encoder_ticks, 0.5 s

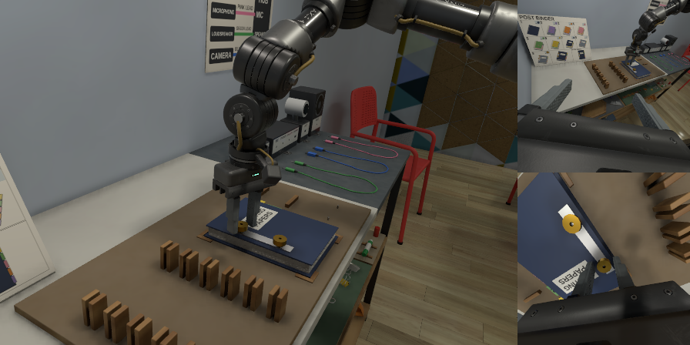R joints 106 14 -131 91 -53 15 -156, 562 -173 61, 0 0 -100, 62 79 0, 34. L joints -34 61 72 140 -60 27 -96, 357 378 308, 62 -70 -37, -77 -64 -7, 110. Torso joints 727. Base. Camera 448 435 419, 14 -91 -38, -98 -19 9
3250,2211,554,3082,1449,2214,272,34,1665,2748,2862,3639,1363,2354,957,110,727,0,0,2048

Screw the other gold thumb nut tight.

3253,2208,546,3080,1458,2220,219,0,1665,2748,2861,3639,1364,2353,958,110,727,0,0,2048
